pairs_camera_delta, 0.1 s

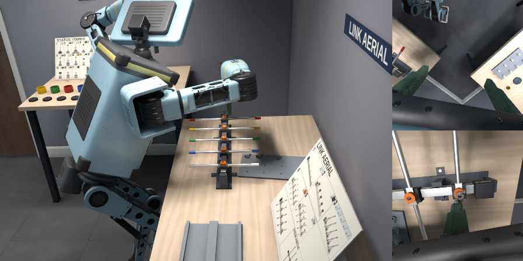R 152 -85 1780, 7 89 46, -7 -45 89, 0. L -216 -406 1894, 7 89 46, -43 -39 81, 110. Base. Camera 1628, -7 -89 -46

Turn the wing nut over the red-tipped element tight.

R: position x=-21 y=+9 z=-14 rotation rx=-1.6 ry=-14.2 rz=-7.3 | L: position x=+0 y=+0 z=+0
